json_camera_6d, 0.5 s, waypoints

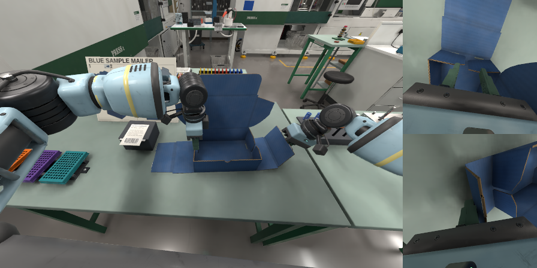R 300 61 538, -47 54 69, -88 -31 -36, 0. L -20 26 500, 2 66 75, -4 -75 66, 46. Base. Head 5 46. Camera 461, 0 -70 -72
{"right": {"position": [0.300, 0.061, 0.538], "rotation": [-0.024, 0.778, -0.628, -0.880, -0.314, -0.355], "gripper": 0.000}, "left": {"position": [-0.020, 0.026, 0.500], "rotation": [-0.999, 0.039, -0.011, -0.036, -0.752, 0.658], "gripper": 0.046}, "base": [0.000, 0.000, 0.000], "head": [0.086, 0.803]}

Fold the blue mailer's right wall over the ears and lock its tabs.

{"right": {"position": [0.281, 0.041, 0.510], "rotation": [-0.012, 0.781, -0.624, -0.917, -0.258, -0.305], "gripper": 0.052}, "left": {"position": [-0.022, 0.035, 0.509], "rotation": [-0.999, 0.036, -0.016, -0.037, -0.744, 0.667], "gripper": 0.048}, "base": [0.000, 0.000, 0.000], "head": [0.085, 0.803]}
